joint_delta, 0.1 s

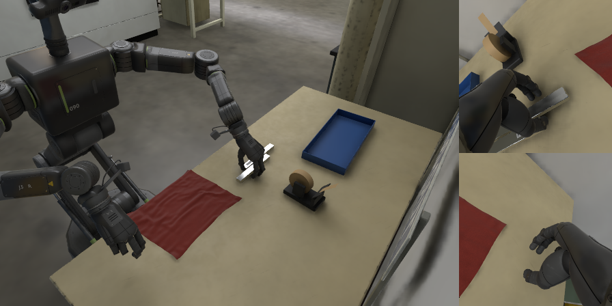R joints 89 46 -83 92 57 -67 51, 612 -228 884, 0 0 -100, 100 0 0, 36, tips 15 21 125, 24 72 125, 6 72 125, -10 40 66, -21 39 60. L joints 88 44 -92 79 60 -53 44, 647 257 817, -1 0 -100, -100 3 1, 38, tips 16 -20 124, 24 -73 126, 6 -74 126, -10 -40 66, -21 -39 59. Torso joints 224. Base. Camera 1103 -429 1592, -48 60 -64, 78 63 0

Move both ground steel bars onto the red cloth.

R500500500500500500500501t500500500i500500500r500500500l500500500 L497516505490516511469499t498499500i500500500m500501500r500500500l500500499 B500500500
